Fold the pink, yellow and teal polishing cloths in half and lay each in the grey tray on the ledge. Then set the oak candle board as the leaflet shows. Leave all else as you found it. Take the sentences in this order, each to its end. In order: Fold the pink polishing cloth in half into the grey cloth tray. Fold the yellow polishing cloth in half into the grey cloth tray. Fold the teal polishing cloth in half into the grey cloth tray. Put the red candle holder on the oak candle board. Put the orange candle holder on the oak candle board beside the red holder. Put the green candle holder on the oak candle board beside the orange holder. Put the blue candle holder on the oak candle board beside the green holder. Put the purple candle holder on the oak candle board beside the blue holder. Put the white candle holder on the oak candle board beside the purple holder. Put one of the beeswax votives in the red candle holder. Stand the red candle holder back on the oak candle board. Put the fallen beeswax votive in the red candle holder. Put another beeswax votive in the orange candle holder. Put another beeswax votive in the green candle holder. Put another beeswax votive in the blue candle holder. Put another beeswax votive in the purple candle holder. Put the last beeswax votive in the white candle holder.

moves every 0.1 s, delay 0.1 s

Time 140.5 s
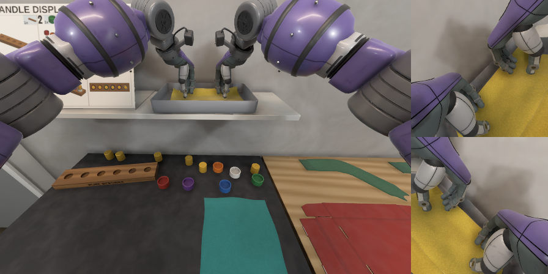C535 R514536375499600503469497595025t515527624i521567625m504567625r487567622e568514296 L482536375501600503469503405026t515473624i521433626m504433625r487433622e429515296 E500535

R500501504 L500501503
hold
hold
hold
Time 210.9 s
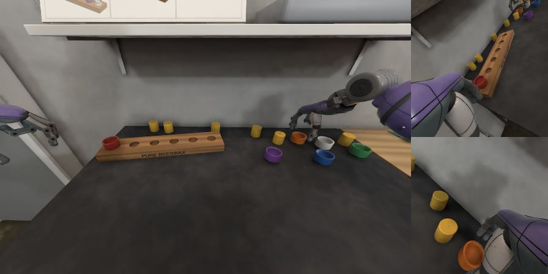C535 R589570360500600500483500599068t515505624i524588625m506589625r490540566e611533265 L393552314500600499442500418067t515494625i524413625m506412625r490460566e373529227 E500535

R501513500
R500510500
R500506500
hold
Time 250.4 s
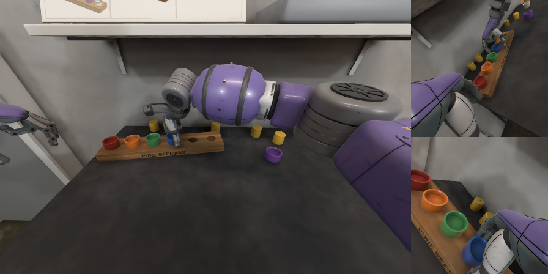C535 R470570352500600500455500589064t515507624i524587626m507586626r490540565e549523298 L393551314500600499442500418067t515494625i524413625m506412625r490460566e373529227 E500535

Rr500500501
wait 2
R500490500t500499500i500501500m500501500
R502481500
R513476497500502500500
R526479494500503500500
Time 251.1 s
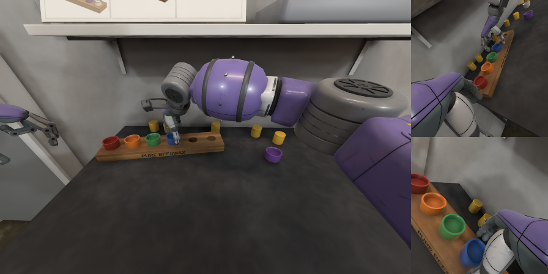C535 R470566352500600500455500589066t515507624i523587626m507587626r490540566e549521297 L393551314500600499442500418067t515494625i524413625m506412625r490460566e373529227 E500535

R538487492500505500500
R543496491499506500500
R545501491499506500500
R546501490500506500500
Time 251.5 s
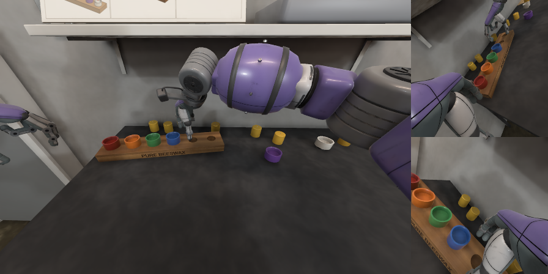C535 R484561349500600500461500592066t515506624i523587626m507587626r490540566e563518295 L393551314500600499442500418067t515494625i524413625m506412625r490460566e373529227 E500535

R545501490500506499500
R546501490499506499500
R545502491499506500500
R546502490499506500500e536500480
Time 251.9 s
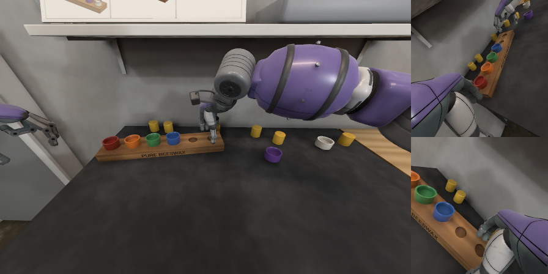C535 R506561344500600500471500596066t515506624i523587626m507587626r490540566e584519288 L393552314500600499442500418067t515494625i524413625m506412625r490460566e373529227 E500535

R545501490500506499500e534498478
R545501490500506499500
R546502490499506500500
R545502491499506500500
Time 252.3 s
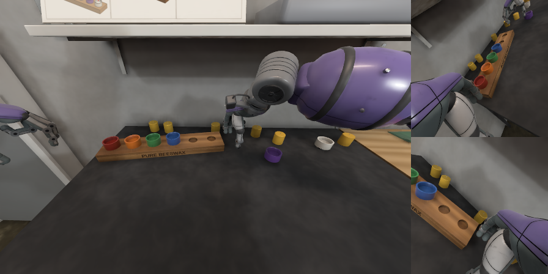C535 R523562341500600500478500598066t515506624i523587626m507587626r490540566e595519280 L393552314500600500442500418067t515494625i524413625m506412625r490460566e373529227 E500535

R544502491500506500500
R544503491500506500500
R541506494499505499500
R537509497499504499500
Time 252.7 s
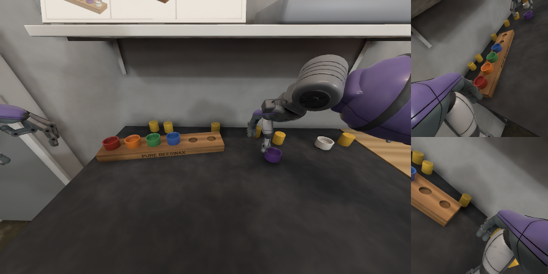C535 R542563337500600500487500599066t515506624i523587626m507587626r490540566e607522269 L393552314500600499442500418067t515494625i524413625m506412625r490460566e373529227 E500535

R527509499500503500500
R518507500
R509504500
hold
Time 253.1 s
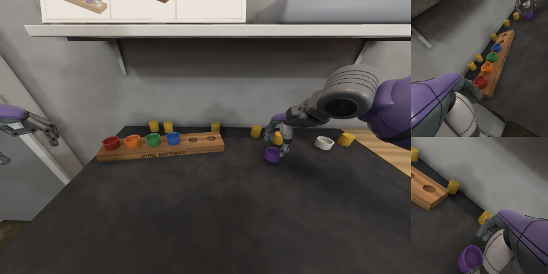C535 R554566336500600500491500600066t515506624i523587626m507587626r490540566e613525261 L393552314500600499442500418067t515494625i524413625m506412625r490460566e373529227 E500535

hold
hold
R500502500
R500506500
R500510500
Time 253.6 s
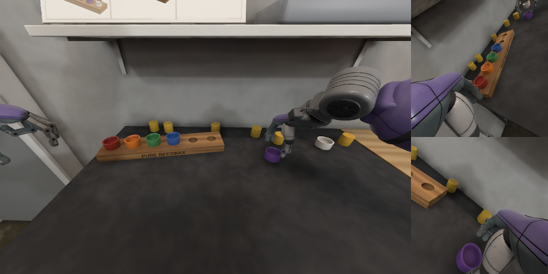C535 R555567336500600500491500600066t515506624i523587626m507587626r490540566e613525261 L393552314500600499442500418067t515494625i524413625m506412625r490460566e373529227 E500535

R500513500e500501500
R500514499
R500513500
R501510500
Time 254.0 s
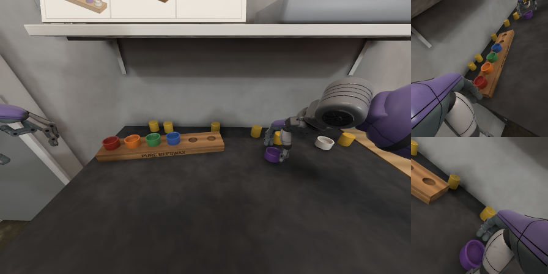C535 R555572336500600500491500600066t515506624i523587626m507587626r490540566e614526261 L393552314500600499442500418067t515494625i524413625m506412625r490460566e373529227 E500535

R501507500
hold
hold
hold
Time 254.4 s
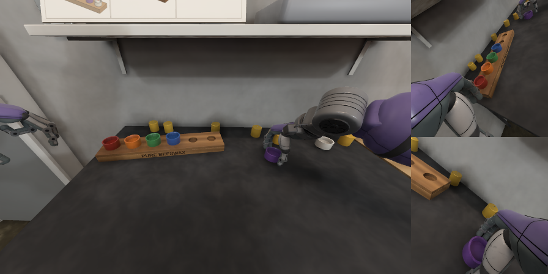C535 R555575336500600500491500600066t515506624i523587626m507587626r490540566e614527260 L393552314500600499442500418067t515494625i524413625m506412625r490460566e373529227 E500535

Rt500505500i500497500m500495500
hold
Rm500495500
Rt500504500i500497500m500495500
Rt500504500i500497500m500494500
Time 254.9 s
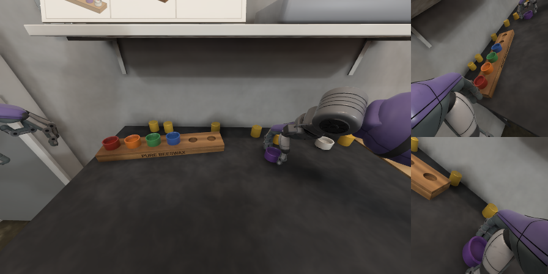C535 R555575336500600500491500600058t515511624i523585626m507582626r490540566e614527260 L393552314500600499442500418067t515494625i524413625m506412625r490460566e373529227 E500535

Rt500504500i500496500m500494500
Rt500504500i500496500m500494500
Rt500504500i500496500m500494500
Rt500499500i500495500m500499500
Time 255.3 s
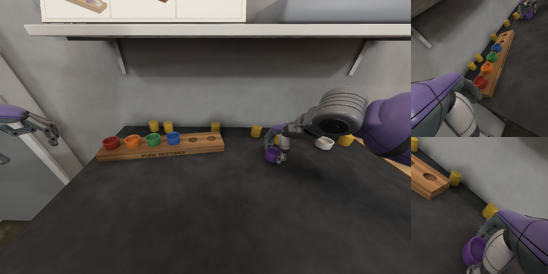C535 R555575336500600500492500600049t515515624i523581626m507576626r490540566e614527260 L393552314500600499442500418067t515494625i524413625m506412625r490460566e373529227 E500535

Ri500495500
Ri500494500
Ri500494500
Rt500505500i500497499m500497499
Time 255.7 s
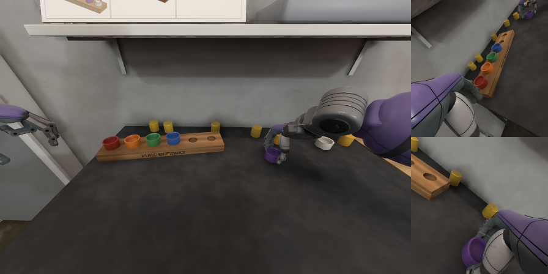C535 R555575336500600500491500600047t515513625i523575626m507575626r490540566e614527260 L393552314500600499442500418067t515494625i524413625m506412625r490460566e373529227 E500535

Rt501514499i500495499m499493498r500500498
Rt502523496i499492498m499489497r500500497
Rt502523496i499490498
Rt502523495i499487497m500488496r500500497
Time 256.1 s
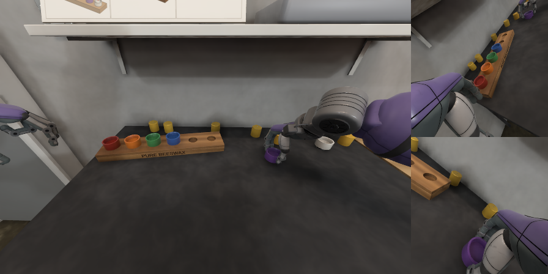C535 R555575336500600500491500600043t515515625i524574626m506574625r490541564e614527260 L393552314500600499442500418067t515494625i524413625m506412625r490460566e373529227 E500535

Rr500500497
hold
Rm500488497r500500497
hold
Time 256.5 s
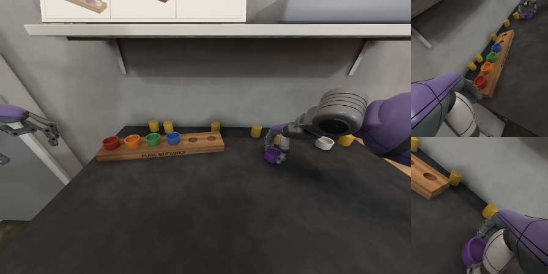C535 R555575336500600500491500600043t515516624i524573625m506573625r490541561e614527260 L393552314500600499442500418067t515494625i524413625m506412625r490460566e373529227 E500535

R500495500
R500486500i498488498m499489497r500501498
R497474501
R494464503
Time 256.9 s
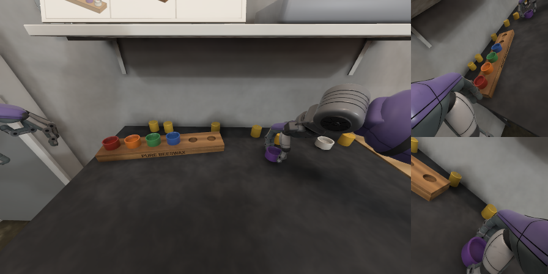C535 R555572336500600500492500600043t515516624i524573625m507573625r490541558e614526260 L393552314500600499442500418067t515494625i524413625m506412625r490460566e373529227 E500535

R484468506500498500500r500501498
R469483510500495500500
R459496513500494499500e478492528
R457501514500494500500e474492529
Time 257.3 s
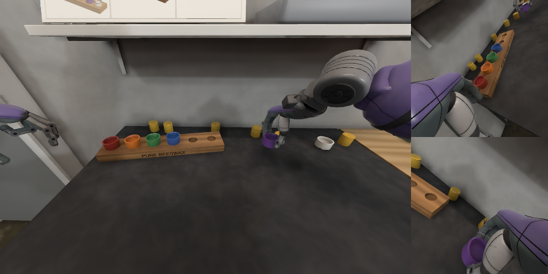C535 R548561338500600500488500599043t515516624i524574626m506573625r490542556e609522266 L393551314500600499442500418067t515494625i524413625m506412625r490460566e373529227 E500535

R456501514500493500500
R456502514500493500500
R457502514500494500500
R456501514500494500500
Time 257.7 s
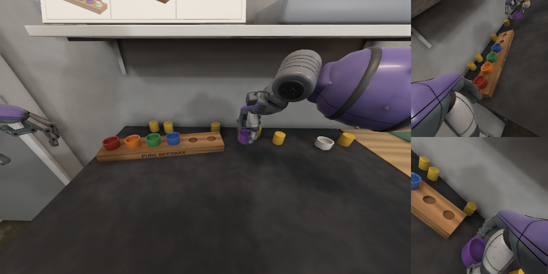C535 R530561344500600499479501598043t515516624i524574626m506573625r490542556e598520278 L393552314500600499442499418067t515494625i524413625m506412625r490460566e373529227 E500535

R456501514501493500500
R457501514501494501500
R458502513500494501500
R456502513500494500500e462498517
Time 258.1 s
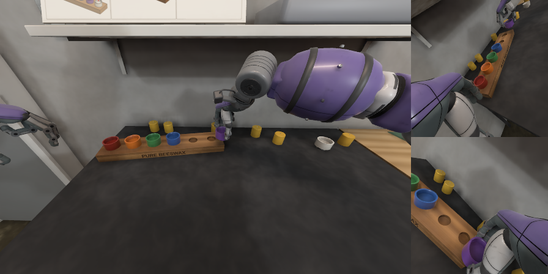C535 R511562350500600499470501595043t515516624i524574626m506573625r490542556e583520288 L393552314500600499442499418067t515494625i524413625m506412625r490460566e373529227 E500535

R458503510501495500500e464499514
R462505506t500523495r500501500e469500510
R468508503
R478506501500499500500
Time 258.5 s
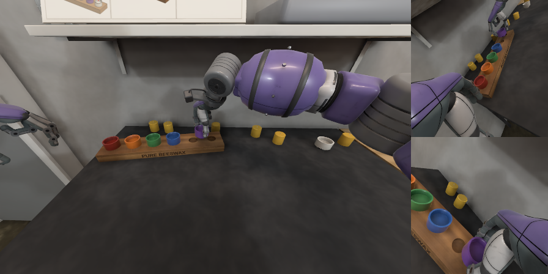C535 R493564354500600499464501593043t515516624i524574626m506573625r490543556e568520294 L393552314500600500442500418067t515494625i524413625m506412625r490460566e373529227 E500535

R487503500
R495501500
hold
hold
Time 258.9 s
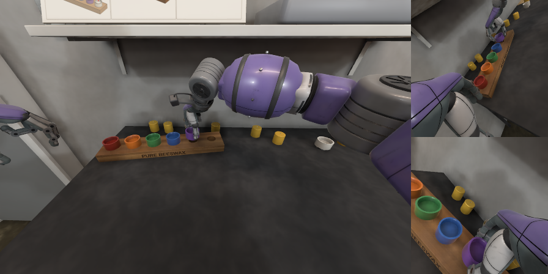C535 R487566355501600499463501593043t514516624i524573626m506573625r490543556e562521296 L393552314500600499442500418067t515494625i524413625m506412625r490460566e373529227 E500535

hold
R500501500
R500502500
R500504500
R500504500t503523495
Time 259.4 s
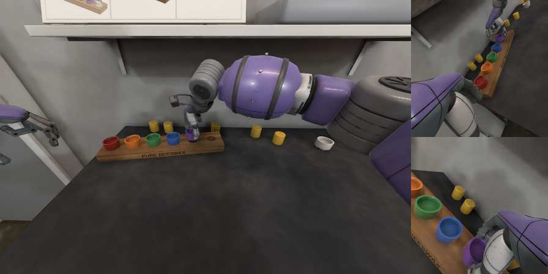C535 R487566355500600499463501593043t514516624i524573626m506573625r490543556e562521296 L393552314500600499442500418067t515494625i524413625m506412625r490460566e373529227 E500535

R500504500
R500504500
R500504500
R500503500
